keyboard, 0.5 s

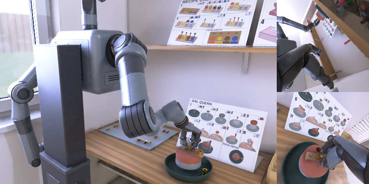R 238 487 970, 0 100 0, 92 0 39, 15, tips 14 31 123, 25 65 124, 6 61 123, -14 43 56. L -373 500 1177, 33 -32 89, -89 22 41, 96, tips 17 13 122, 29 -106 123, 6 -107 125, -18 -107 121. Base. Camera 614, 0 23 97, 100 0 0

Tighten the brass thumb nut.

R> e1 z4 thumb -9 -33 13 index 1 18 6 middle 0 14 6 B 0 0 -0.1
